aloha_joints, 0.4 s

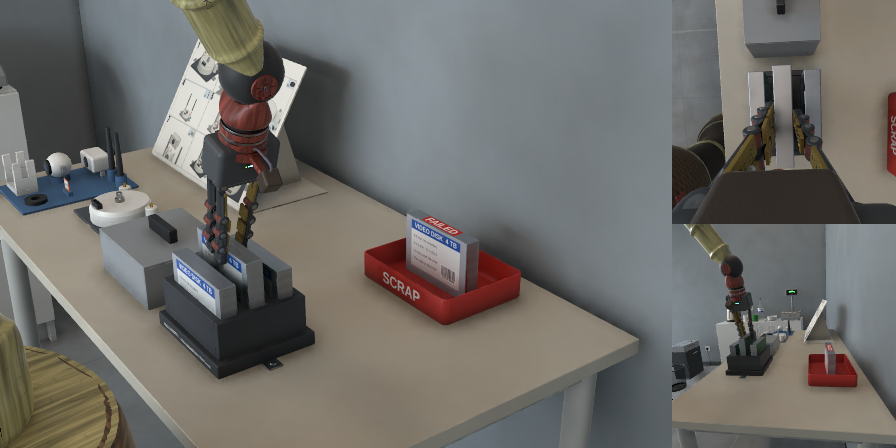R joints -9 11 32 103 33 31 -95, 539 160 155, 7 30 -95, 97 -25 -1, 26. Torso joints 255. Camera -270 -753 728, 68 60 -41, 65 -76 -2
[-0.152, 0.188, 0.563, 1.796, 0.583, 0.549, -1.661, 0.19, 0.255]

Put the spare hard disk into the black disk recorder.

[-0.150, 0.234, 0.588, 1.781, 0.644, 0.507, -1.731, 0.00, 0.256]
